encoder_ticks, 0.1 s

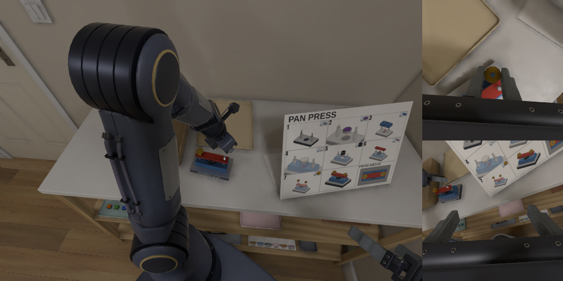R joints 7 -29 2 139 33 43 131, 306 -149 255, 52 56 -64, 42 -82 -38, 110. L joints -44 18 -66 126 35 22 113, 415 273 110, 41 -12 -90, -28 -96 0, 26. Torso joints 497. Base. Head 38 51. Camera 31 47 685, 50 39 -78, 62 -79 0
2133,1721,2068,3635,2428,2534,3543,110,1548,2253,1299,3486,2444,2302,3331,26,497,0,0,2048,2481,2626

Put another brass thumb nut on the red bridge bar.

2133,1721,2068,3635,2428,2534,3543,110,1430,2221,1202,3552,2403,2258,3390,20,497,0,0,2048,2479,2626
